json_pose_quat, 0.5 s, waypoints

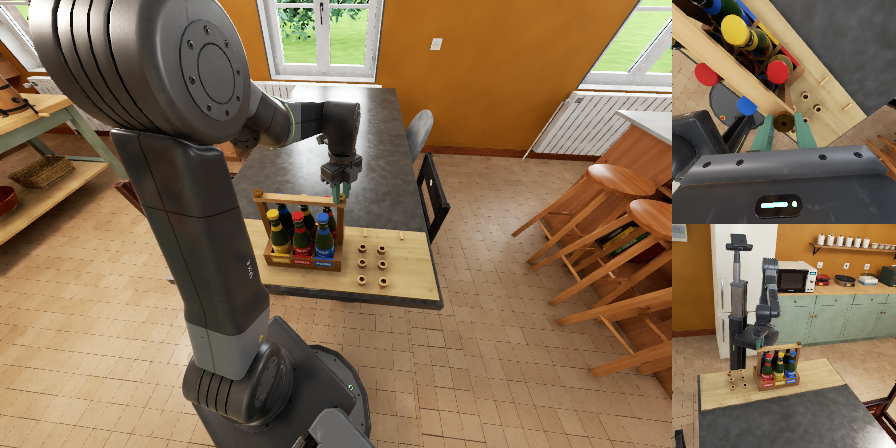R 201 -449 307, 0 0 -100, -11 -99 0, 28. Base. Head -49 48. Camera -118 -61 745, 44 -50 -74, -75 -66 0
{"arm": {"position": [0.201, -0.449, 0.307], "rotation": [0.000, 0.999, -0.054, 0.001], "gripper": 0.028}, "base": [0.000, 0.000, 0.000], "head": [-0.853, 0.838]}

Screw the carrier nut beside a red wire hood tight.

{"arm": {"rotation": [0.000, 0.820, -0.572, 0.000], "gripper": 0.017}, "head": [-0.850, 0.837]}
